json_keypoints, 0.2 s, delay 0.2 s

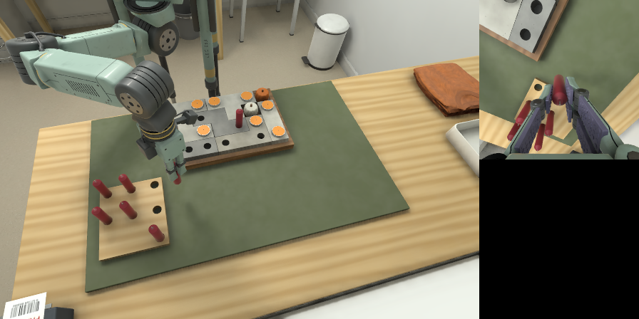R 697 126 144, 1 -1 -100, 69 72 0, 19. Base. Camera 1011 282 701, -53 0 -85, -4 100 3
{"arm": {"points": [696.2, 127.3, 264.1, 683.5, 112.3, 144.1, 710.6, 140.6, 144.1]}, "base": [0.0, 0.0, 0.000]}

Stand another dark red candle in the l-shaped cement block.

{"arm": {"points": [606.0, 201.3, 264.0, 593.9, 188.1, 144.0, 618.4, 213.8, 143.9]}, "base": [-0.1, 0.1, 0.000]}
